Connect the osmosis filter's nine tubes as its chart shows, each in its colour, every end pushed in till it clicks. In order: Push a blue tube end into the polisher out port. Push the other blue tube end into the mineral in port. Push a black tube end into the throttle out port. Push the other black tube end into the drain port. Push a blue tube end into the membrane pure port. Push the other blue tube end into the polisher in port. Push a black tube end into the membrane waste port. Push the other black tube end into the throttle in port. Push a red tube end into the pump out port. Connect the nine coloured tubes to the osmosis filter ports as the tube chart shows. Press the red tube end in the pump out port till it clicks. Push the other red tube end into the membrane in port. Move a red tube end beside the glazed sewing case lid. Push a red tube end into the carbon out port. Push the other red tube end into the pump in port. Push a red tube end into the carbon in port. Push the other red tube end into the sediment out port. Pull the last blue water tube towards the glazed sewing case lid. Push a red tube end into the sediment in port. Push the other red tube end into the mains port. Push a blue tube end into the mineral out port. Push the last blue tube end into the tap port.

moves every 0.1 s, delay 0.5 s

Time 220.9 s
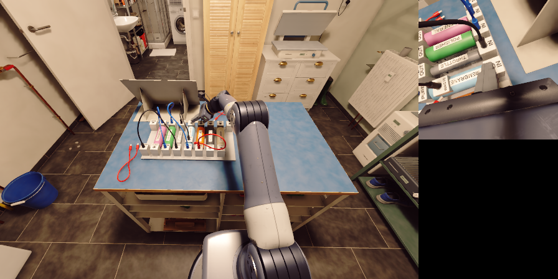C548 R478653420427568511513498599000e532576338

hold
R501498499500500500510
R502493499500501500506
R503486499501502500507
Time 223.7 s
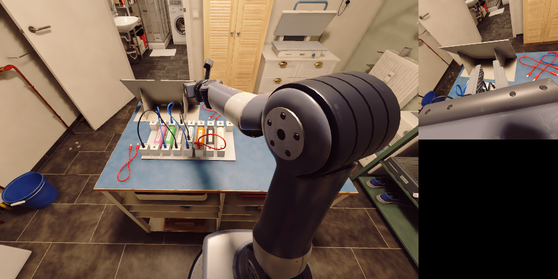C548 R483590402465536586593509534021e533532282

R497536477493516501500
R499538479493517499500
R499539480494517498500
R499538481495516497500
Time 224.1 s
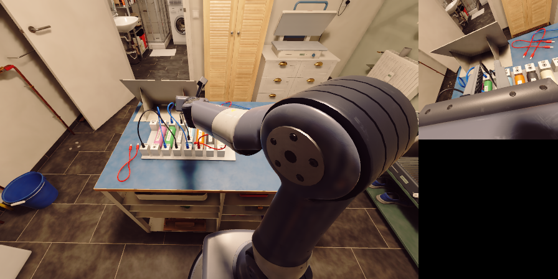C548 R481600390482541589597520511024e532531276

R501538482496516495500
R502539482496517494500
R502538485497517493500
R504537488498516493500
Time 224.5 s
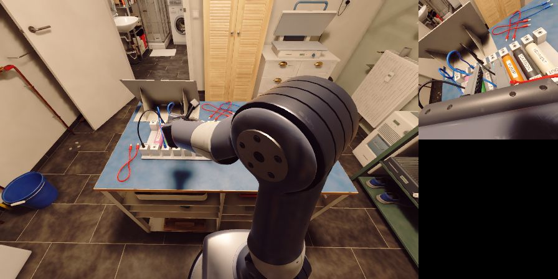C548 R480616379504550586597520483024e524533279

R506534491499514493500
R506529494499511494500
R505522497499508495500
R505514500500505497500
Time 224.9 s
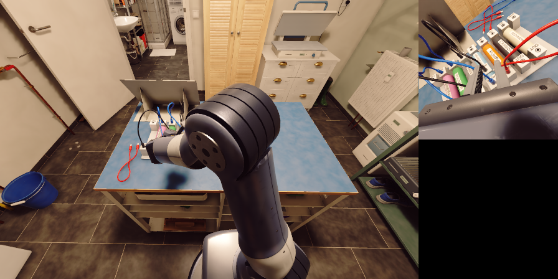C548 R481633372529553579591511459024e511539287

R504507500
hold
hold
hold
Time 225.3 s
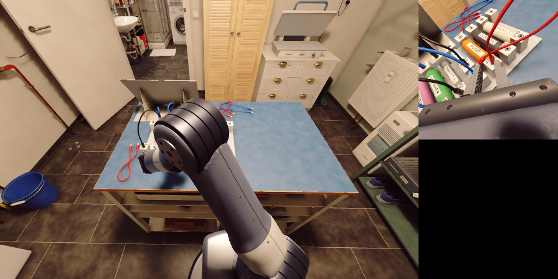C548 R483647368549551571582501442024e497549294

R503502504
R507504508
R510507512
R511508514
R510508513
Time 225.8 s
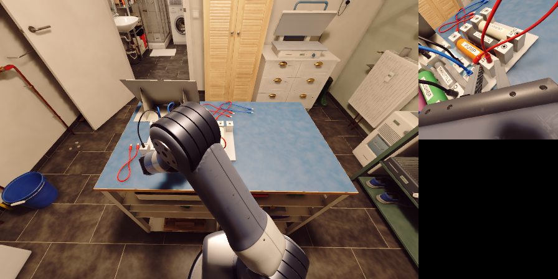C548 R484650368553549569580500440024e494553297

R509507510
R507505508500500500500
R505503505
R503501502
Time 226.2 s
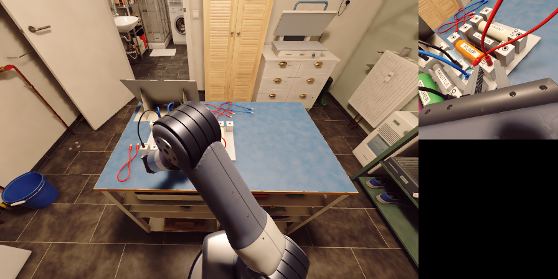C548 R486652372553550569580500440024e494554299

hold
R501499500500500500475
hold
R501500499
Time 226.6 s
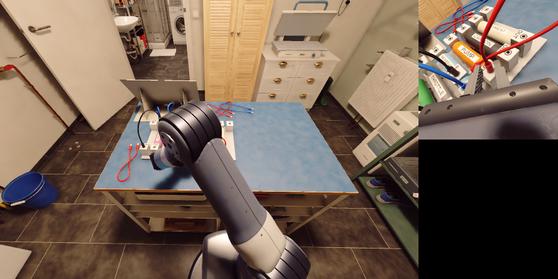C548 R489655377553550569580500440024e495556303

hold
hold
hold
R500498500
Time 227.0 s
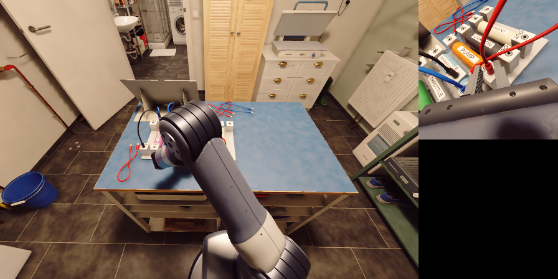C548 R490655377553550569580499440019e495557304

R500496500
R500493499
R500489499
R500485499
R499484499
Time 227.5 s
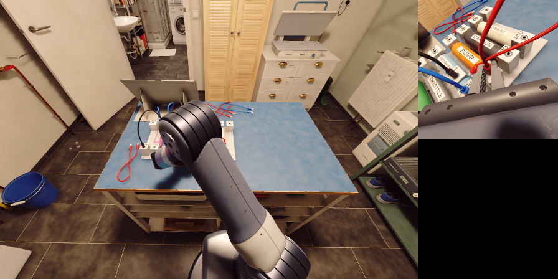C548 R490655377553549569579499439012e495557304

R500488499
R501490499
hold
R501498500
